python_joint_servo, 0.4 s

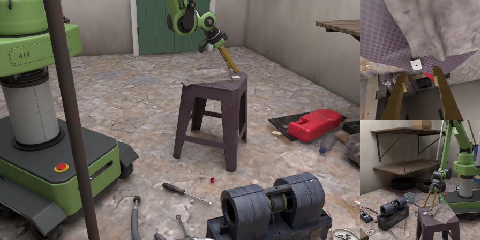R joints -50 58 160 -5 54 7, 580 630 457, 41 41 -82, -71 71 0, 50. Torso joints 18. Camera 1001 -623 867, -43 78 -46, 87 49 1
arm.servo_j([-0.880, 1.020, 2.795, -0.079, 0.948, 0.118])
arm.gripper.move(0.050)
torso.move(0.018)

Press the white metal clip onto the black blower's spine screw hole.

arm.servo_j([-0.869, 1.097, 2.813, -0.071, 0.950, 0.104])
